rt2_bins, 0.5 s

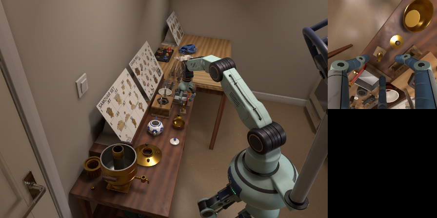R 160 -621 115, 1 2 -100, 98 -21 0, 66, tips 0 -42 146, 35 20 146, -35 20 146. Base. Camera 580 656 1039, -17 -78 -61, -98 17 6

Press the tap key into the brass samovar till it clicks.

0 127 121 119 127 128 128 129 128 128 128 128 128 128 128 128 128 128 128 128
